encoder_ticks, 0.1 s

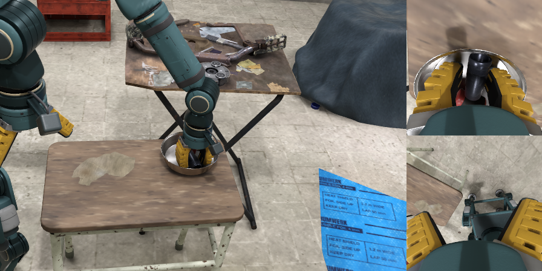R joints -38 66 -19 94 -1 31 29, 520 71 830, 0 0 -100, 0 -100 0, 87. L joints 48 94 3 37 -28 38 -57, 497 532 519, -1 0 -100, -49 -87 0, 33. Torso joints 117. Camera 1038 -230 1321, -45 65 -61, 77 63 11
1615,2793,1832,3122,2040,2402,2380,87,2592,3118,2084,2464,1729,2477,1397,33,117

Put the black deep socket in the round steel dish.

1615,2793,1832,3122,2040,2402,2380,87,2590,3105,2082,2482,1728,2472,1402,31,117
